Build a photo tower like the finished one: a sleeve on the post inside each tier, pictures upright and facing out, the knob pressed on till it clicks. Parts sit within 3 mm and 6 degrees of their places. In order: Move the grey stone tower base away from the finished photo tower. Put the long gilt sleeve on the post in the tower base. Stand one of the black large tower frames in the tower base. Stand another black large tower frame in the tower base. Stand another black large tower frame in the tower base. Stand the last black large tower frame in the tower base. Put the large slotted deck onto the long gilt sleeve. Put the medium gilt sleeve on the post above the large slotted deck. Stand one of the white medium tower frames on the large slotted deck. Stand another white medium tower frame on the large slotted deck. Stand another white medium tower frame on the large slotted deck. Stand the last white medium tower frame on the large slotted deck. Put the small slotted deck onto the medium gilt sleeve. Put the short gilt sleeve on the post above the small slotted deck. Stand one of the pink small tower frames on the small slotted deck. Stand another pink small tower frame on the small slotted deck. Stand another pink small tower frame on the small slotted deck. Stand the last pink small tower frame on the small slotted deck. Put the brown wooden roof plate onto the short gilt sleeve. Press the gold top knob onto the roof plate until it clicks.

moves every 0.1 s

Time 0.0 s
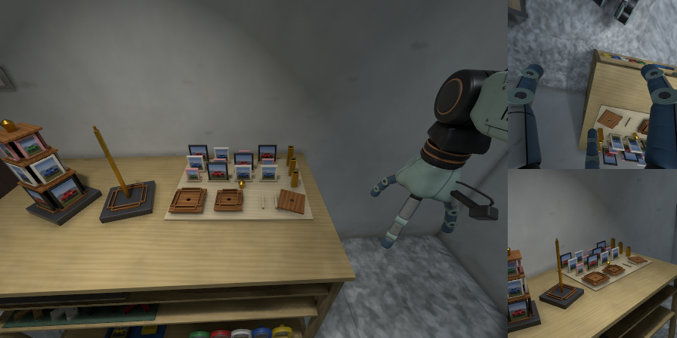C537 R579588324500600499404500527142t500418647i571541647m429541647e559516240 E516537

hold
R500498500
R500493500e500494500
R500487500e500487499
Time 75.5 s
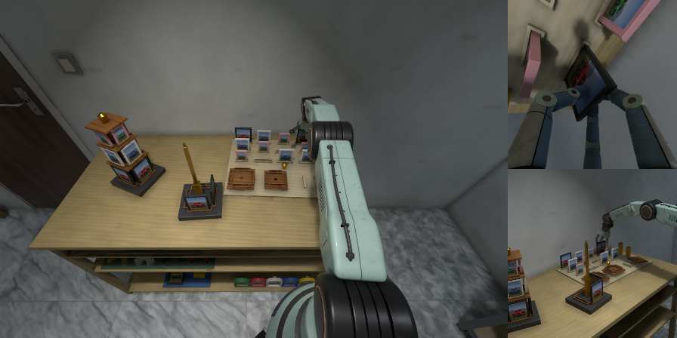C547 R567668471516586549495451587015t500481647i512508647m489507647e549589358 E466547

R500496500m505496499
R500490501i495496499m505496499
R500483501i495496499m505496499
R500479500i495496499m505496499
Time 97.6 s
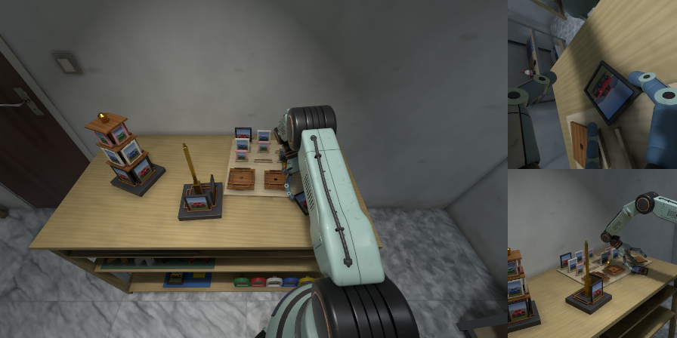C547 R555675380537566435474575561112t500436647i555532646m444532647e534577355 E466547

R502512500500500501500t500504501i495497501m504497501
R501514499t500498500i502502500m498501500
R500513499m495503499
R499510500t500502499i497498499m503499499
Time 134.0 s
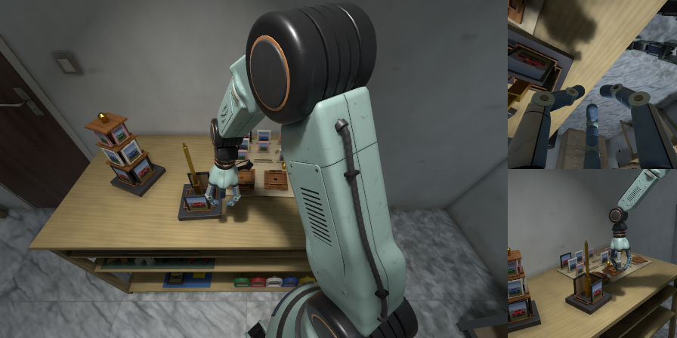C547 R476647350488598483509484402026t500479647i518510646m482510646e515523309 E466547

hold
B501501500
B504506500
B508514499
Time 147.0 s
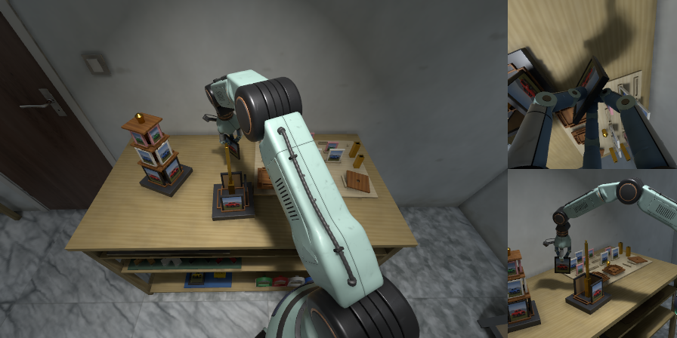C547 R476647423510598520574480564003t500483646i506502645m496502646e507554338 E466547

R453511457493535503500
R457510451494532502500
R466508445495528501500
R484506440496523500500
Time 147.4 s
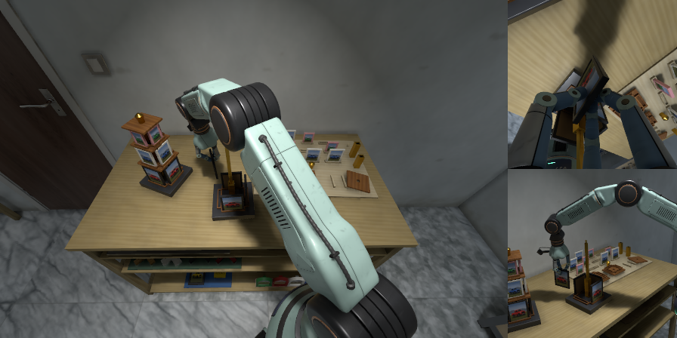C547 R460651400514599507595484526003t500483646i506502645m496502646e497554332 E466547

R501505438497517499500
R512505445498512499500
R517507456498508500500
R514512472499505500500
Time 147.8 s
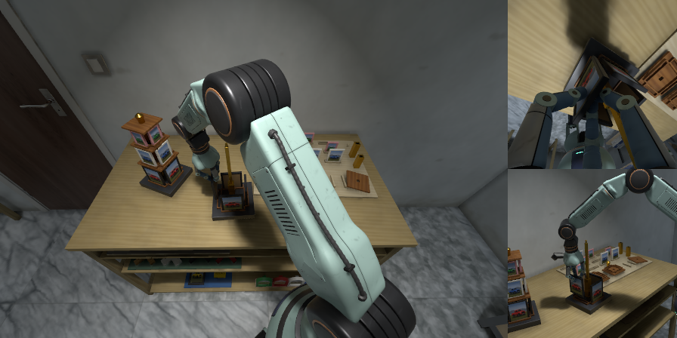C547 R465654379516599502598484510003t500483646i506502645m496502646e498541322 E466547

R508515487499502500500
R503512495
R501506499
R500502500
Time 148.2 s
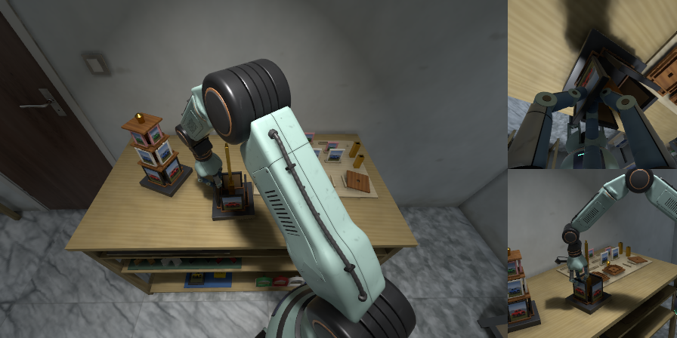C547 R466658376516599502598484509003t500483646i506502645m496502646e498541322 E466547

hold
hold
R501501501
R502502501500501500500
R502503501
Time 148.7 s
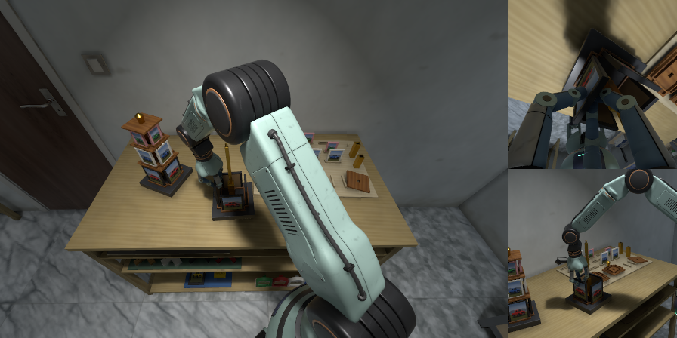C547 R466659376516599501598484508003t500483646i506502645m496502646e498542322 E466547

R502503501500500501500
R501506501
R500508500500500500500
R501507500500500499500
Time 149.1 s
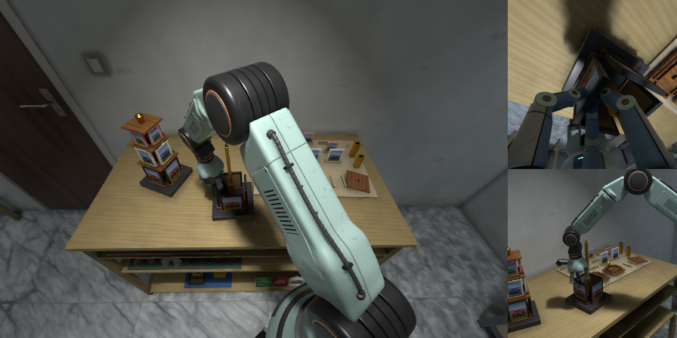C547 R467661377515599501598485508003t500483646i506502645m496502646e498543323 E466547

R502505500500500498500
hold
hold
hold
R500500500t500512495i486492491m515492490
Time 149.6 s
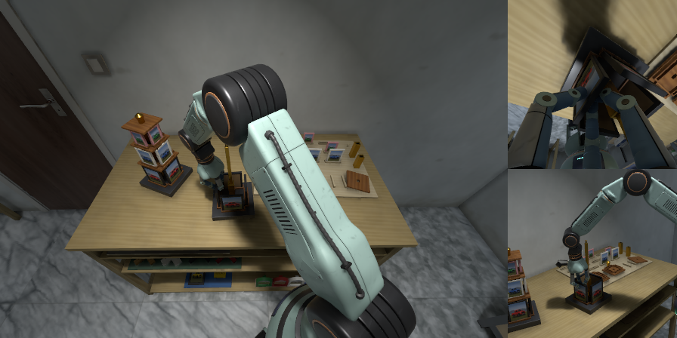C547 R467662377517599501598483508003t500483646i506502645m496502646e497544324 E466547

Rt500500499i499500500m501500500
Rt500498500i502501500m498501500
Rt500496500i503502500m497502500
Rt500494500i510506500m489506500
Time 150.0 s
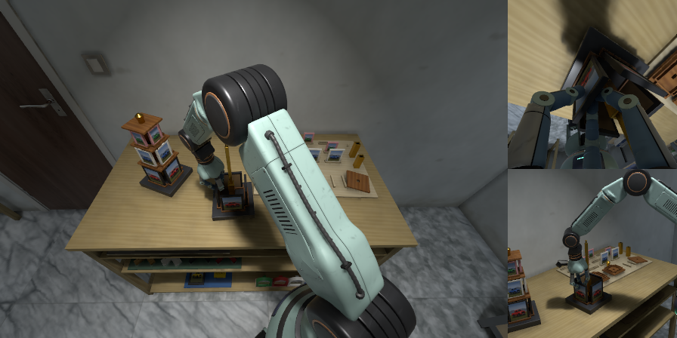C547 R467662377517599501598483508010t500478646i509504646m493504646e497544324 E466547

Rt500493500i510506500m489507500
Rt500497500i508506500
Rt500503500
Rt500506500
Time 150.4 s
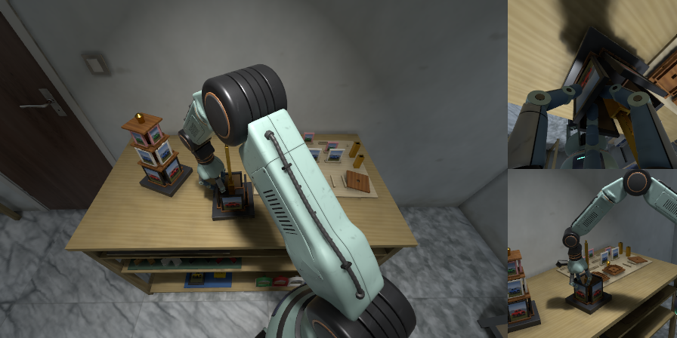C547 R467662377517599501598483508027t500476647i517510646m483510646e497544324 E466547

Ri501501501m499501500
Rt500502500
hold
hold
R500492500
